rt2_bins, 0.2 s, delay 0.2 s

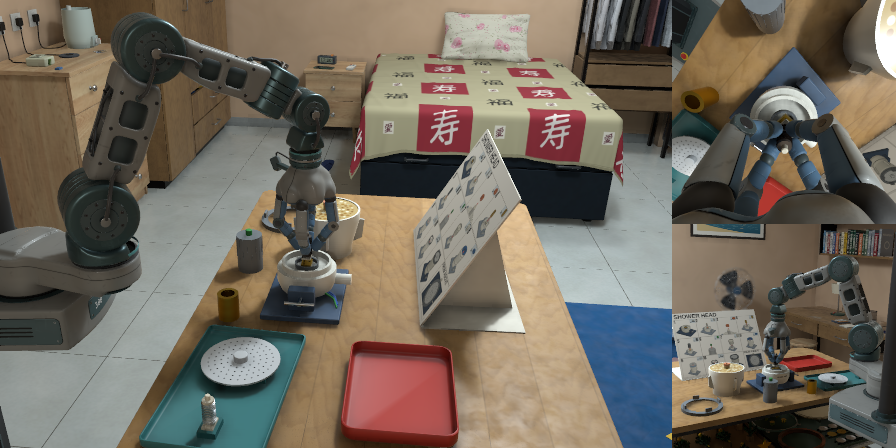R 546 98 121, 1 0 -100, 99 -14 0, 14, tips 0 -16 156, 17 0 157, 0 17 157, -16 0 157. Base. Camera 554 -1037 675, 4 91 -41, 100 -4 1

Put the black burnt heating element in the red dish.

0 128 127 138 128 128 128 255 128 128 128 128 128 128 128 128 128 128 128 128 128 128 128
